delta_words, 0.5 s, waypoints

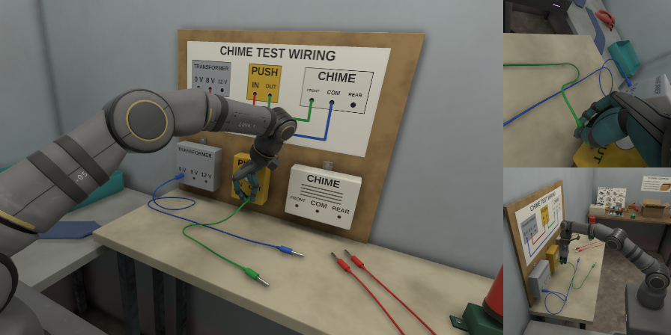R 19 299 613, 26 96 9, -94 23 26, 5, tips 14 31 104, 19 48 105, 2 49 106. Base. Camera 1243, 3 33 94, 100 -9 0

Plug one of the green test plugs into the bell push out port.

R right 8 away 19 tipaway 2 tipright 1 close 5t505540474i498474485m503484491
